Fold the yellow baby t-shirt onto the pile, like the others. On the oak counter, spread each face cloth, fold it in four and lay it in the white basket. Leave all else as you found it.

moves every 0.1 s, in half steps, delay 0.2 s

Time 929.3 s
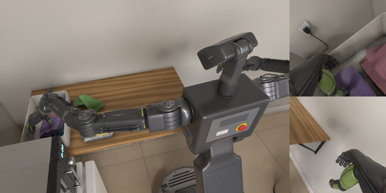C545 R615714513483596521439473574053t515513625i521580625m504580625r488581621l473583610e697657439 L352723423496600499597504524071t516498624i521413626m504413626r487413622l473415610e437664380

L506494499499500506500
L506496499499500506500
L504496500499500506500
L503494499499500506500
L503494499500500504500
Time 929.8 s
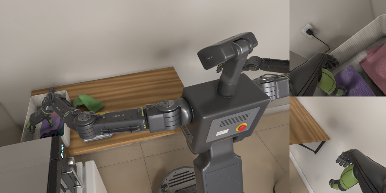C545 R615714513483596521439473574053t515513625i521580625m504580625r488581621l473583610e697657439 L353723424490600498597510523069t515495624i521412626m504411625r487411621l473412610e437664377

L503494499500500504500
L503496499498500503500
L502496497
hold
hold
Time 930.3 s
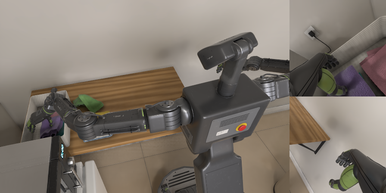C545 R615714513483596521439473574053t515513625i521580625m504580625r488581621l473583610e697657439 L353722424486599497596514523069t515495624i521412626m504411625r487411621l473412610e437664376

L503496499
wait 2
L499482497
L497470498
L499464497501500498500
L504464498
L507464500502500497500
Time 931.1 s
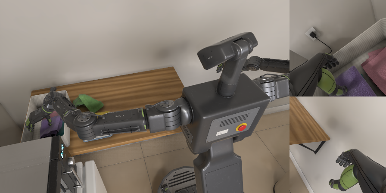C545 R615714513483596521439473574053t515513625i521580625m504580625r488581621l473583610e697657439 L353719423486599497596514523069t515495624i521412626m504411625r487411621l473412610e437663376

L508466502
L509466501499500497500
L509466501499502497500
L512468500502502497500
L513468501
